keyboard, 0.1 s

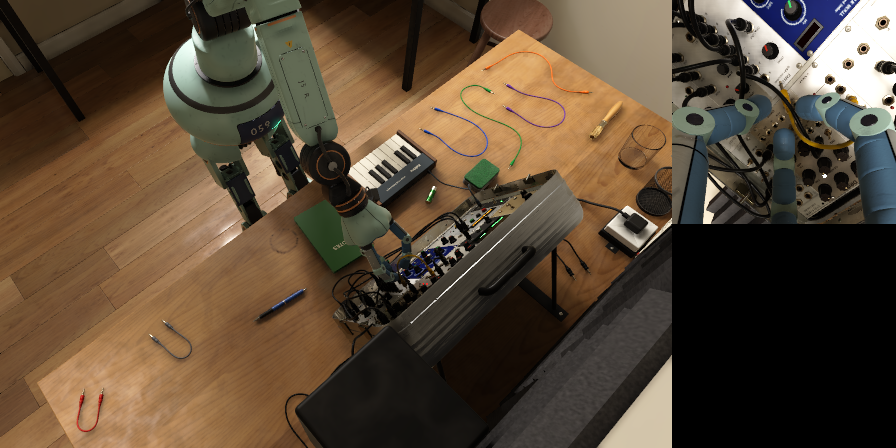R 86 879 408, 49 75 -45, 62 -66 -43, 22, tips 0 -20 147, 16 9 146, -17 10 147. Base. Camera 1099, -2 87 50, 100 3 0

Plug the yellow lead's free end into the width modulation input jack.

> d1 f1 s1 x1
